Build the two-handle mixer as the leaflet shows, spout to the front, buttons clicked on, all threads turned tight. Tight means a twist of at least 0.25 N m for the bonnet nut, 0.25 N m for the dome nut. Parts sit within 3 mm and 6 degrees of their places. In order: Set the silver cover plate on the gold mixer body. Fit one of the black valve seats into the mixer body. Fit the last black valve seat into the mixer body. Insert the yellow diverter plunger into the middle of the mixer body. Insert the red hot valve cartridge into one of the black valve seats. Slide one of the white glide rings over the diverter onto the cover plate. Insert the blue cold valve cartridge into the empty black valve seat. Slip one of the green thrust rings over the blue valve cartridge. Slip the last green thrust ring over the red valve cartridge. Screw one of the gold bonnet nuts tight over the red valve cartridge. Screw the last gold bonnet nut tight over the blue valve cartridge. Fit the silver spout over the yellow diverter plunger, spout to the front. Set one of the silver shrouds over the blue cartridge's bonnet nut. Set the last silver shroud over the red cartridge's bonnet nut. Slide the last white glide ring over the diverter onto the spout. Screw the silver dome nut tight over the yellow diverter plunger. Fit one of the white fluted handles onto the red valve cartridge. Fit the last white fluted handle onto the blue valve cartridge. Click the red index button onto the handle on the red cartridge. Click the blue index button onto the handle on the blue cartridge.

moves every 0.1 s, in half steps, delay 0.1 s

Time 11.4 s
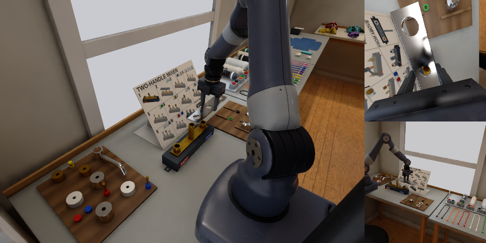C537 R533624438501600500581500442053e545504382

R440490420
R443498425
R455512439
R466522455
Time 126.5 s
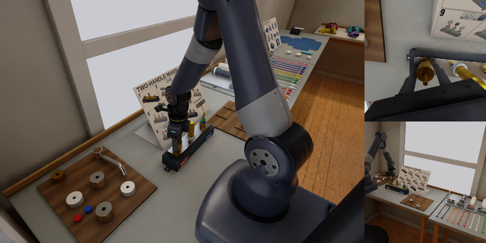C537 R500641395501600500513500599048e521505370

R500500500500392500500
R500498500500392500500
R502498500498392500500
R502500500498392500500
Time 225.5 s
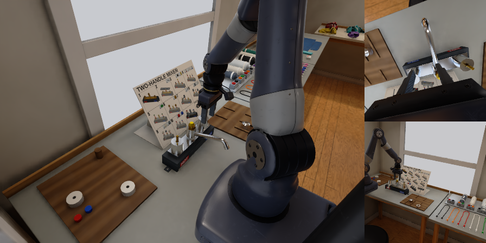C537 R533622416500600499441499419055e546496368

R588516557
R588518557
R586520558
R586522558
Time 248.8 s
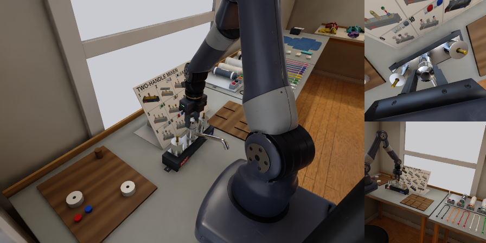C537 R514630415500600500574500568040e535501374

R502498500
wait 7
R502498500500500500510
R502500500500500500509
hold
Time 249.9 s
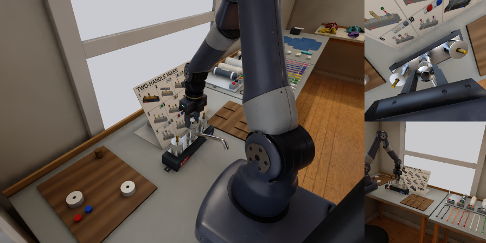C537 R514630415500600500574500568045e535501373

hold
hold
R500500498500472500500
R501500498500428500500
R502500500500400500500
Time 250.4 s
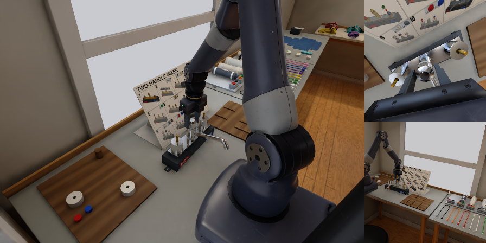C537 R515630415500600500568500573049e535501374

R502500500500394500500
R502500500500394500500
R502500500500394500500
R500500500500392500500
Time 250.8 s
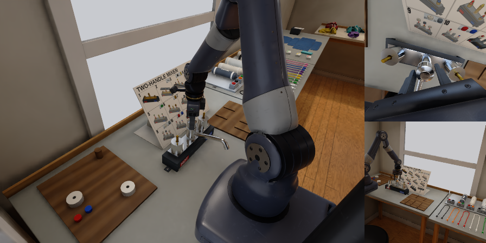C537 R515630415501600500497500600049e535501374

R500500500500392500500
R500498500500392500500
R501498498500394500500
R501500498500394500500
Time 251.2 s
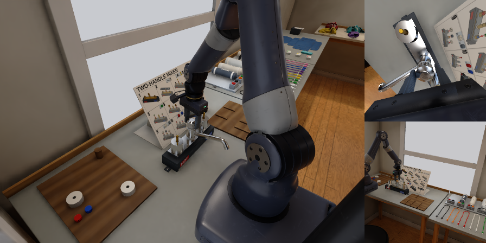C537 R515630415501600500425501566049e535501374

R502500500500394500500
R500500500500392500500
R500498500500392500500
R500498500500394500500
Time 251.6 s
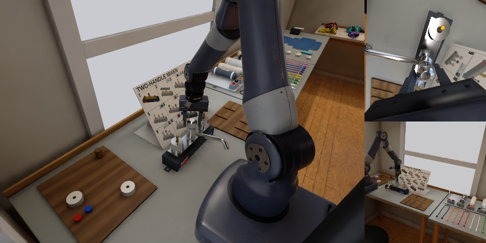C537 R515630415501600500400501490049e535501374

R502500500500394500500
R502500500500392500500
R502500500500394500500
R500498500500394500500
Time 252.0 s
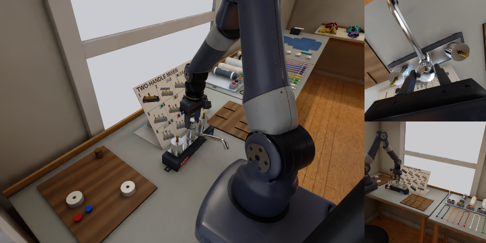C537 R515630415500600500439500421049e535501374

R500498500500392500500
R500500500500392500500
R501500498500394500500
R501500498500392500500
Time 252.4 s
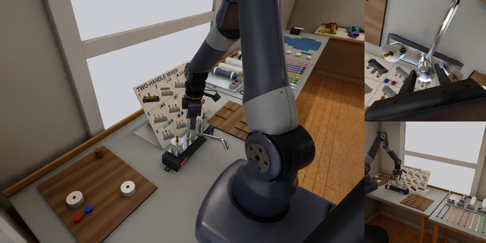C537 R515630415500600500516500401049e535501374

R502498500500392500500
R500498500500394500500
R500500500502392500500
R502500500502392500500
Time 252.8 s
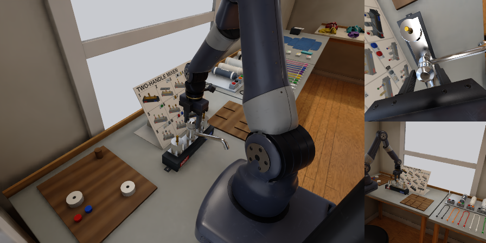C537 R515630415500600499583499444049e535501374

R502500500500394500500
R500498500500424500500
R500498500500466500500
hold
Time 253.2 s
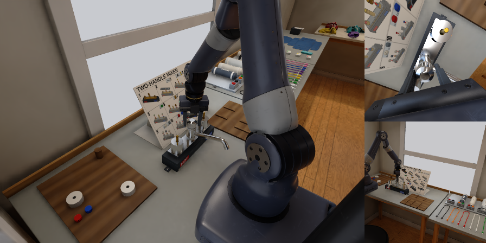C537 R515630415500600500599500514049e535501374

R501500498500500500481
hold
hold
hold
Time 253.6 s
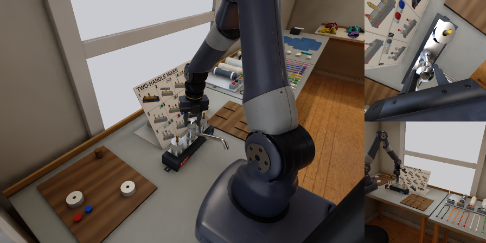C537 R515630415501600500599499517040e535501373

hold
R502500500500528500500
R502500500500572500500
R502500500500600500500
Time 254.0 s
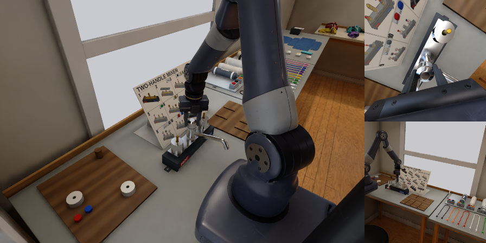C537 R515630415501600500600500509040e535501374

R502500500500606500500
R502500500500608500500
R502500500500606500500
R502500500500608500500
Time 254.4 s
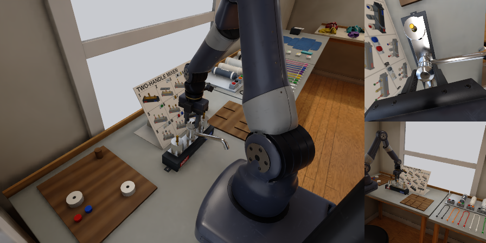C537 R515630415501600500577499436040e535501374

R502500500500608500500
R502500500500608500500
R502500500500608500500
R502500500500608500500
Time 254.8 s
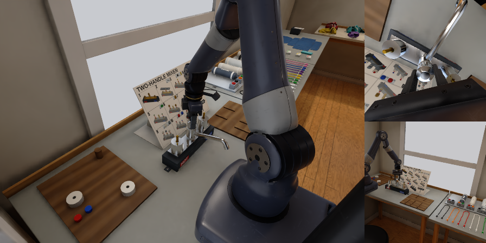C537 R514630415500600500506500400040e535501374

R502500500500608500500
R502500500500608500500
R502500500500606500500
R502500500500608500500
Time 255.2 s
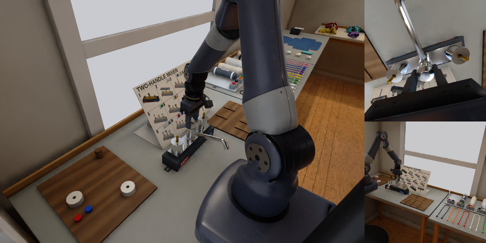C537 R514630415500600500431500427040e535501374

R502500500500608500500
R502500500500606500500
R502500500500606500500
R502500500500608500500
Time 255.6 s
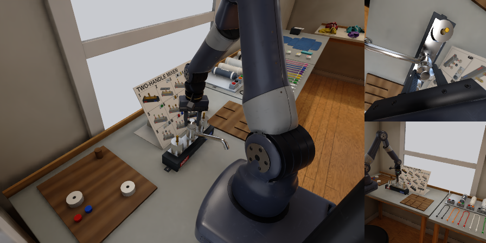C537 R515630415500600500400500500040e535501374

R502500500500608500500
R502500500500606500500
R502500500500608500500
R502500500500608500500
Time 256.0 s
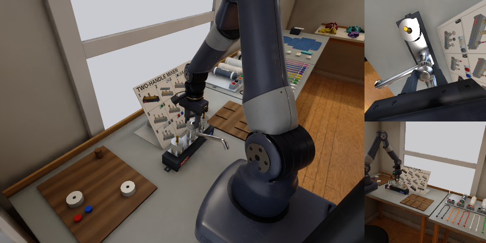C537 R515630415500600500432500573040e535501374

R502500500500608500500
R502500500500606500500
R502500500500608500500
R502500500500608500500
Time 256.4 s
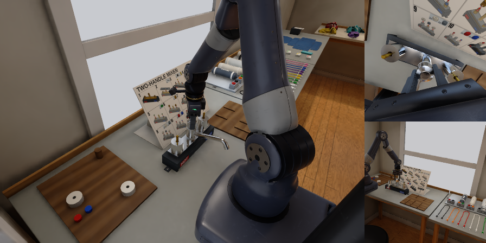C537 R515631415500600500506500600040e535501374

R502500500500608500500
R502500500500578500500
R502500500500536500500
hold
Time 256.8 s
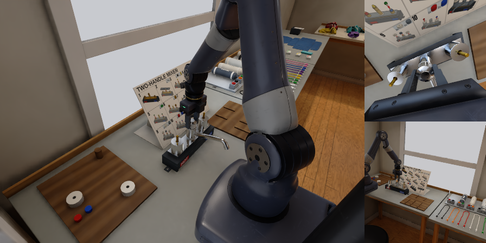C537 R515631415500600500572500570040e535501374

hold
R502500500500500500510
hold
hold
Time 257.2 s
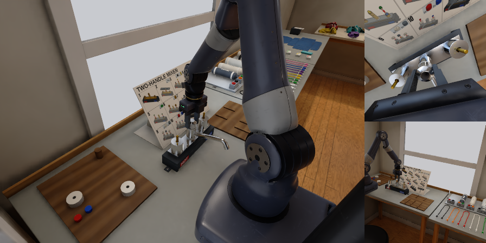C537 R515631415500600500574500567042e535501374

hold
R500498500500488500500
R500498500500450500500
R500498500500412500500
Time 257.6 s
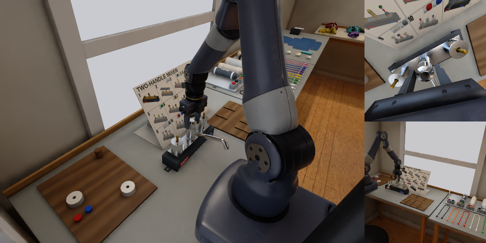C537 R515631415500600500572500569050e535501374

R500500500500394500500
R502500500500394500500
R502500500500394500500
R502498500500392500500
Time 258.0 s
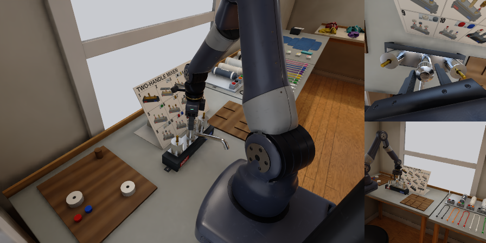C537 R515631415501600500507500600050e535501374

R500498500500390500500
R500500498500392500500
R500500498500392500500
R502500500500394500500
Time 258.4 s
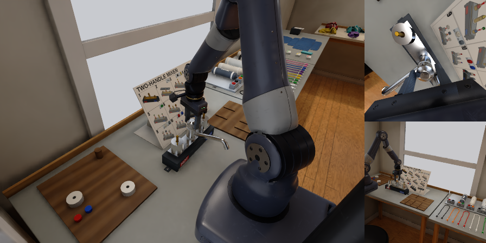C537 R515631415500600500431500573050e535501374

R502500500500392500500
R502500500500392500500
R500498500500392500500
R500498500500394500500
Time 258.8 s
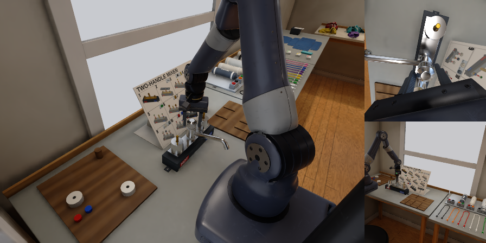C537 R515631415500600500400500500050e535501374

R500500500500392500500
R502500500500394500500
R502498500500394500500
R501498498500392500500
